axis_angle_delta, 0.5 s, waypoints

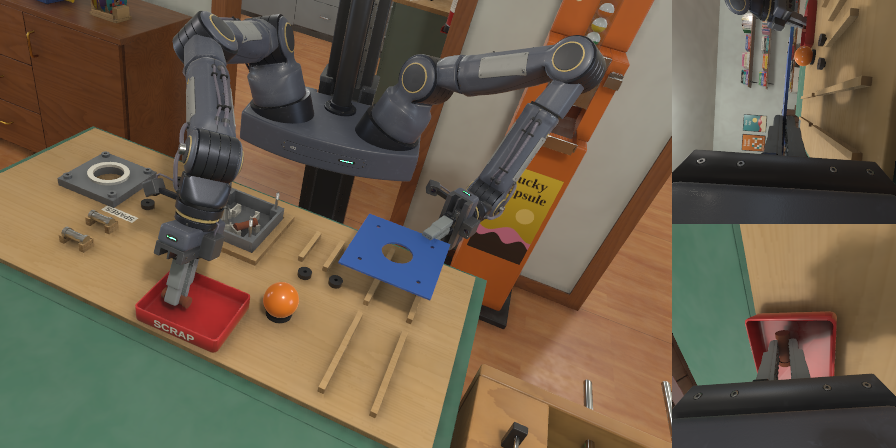R 756 -121 44, 37 -8 -93, -91 19 -38, 12. L 513 257 97, 85 -52 0, 0 0 -100, 3. Base. Camera 1283 116 634, -81 -3 -59, -17 97 18

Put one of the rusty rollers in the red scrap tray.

right position: 0.0 0.0 -0.7; rotation: 0.93 0.38 0.00 0.5; gripper: 2.3
left position: 0.0 0.0 0.0; rotation: -0.20 -0.98 -0.01 0.2; gripper: 0.0
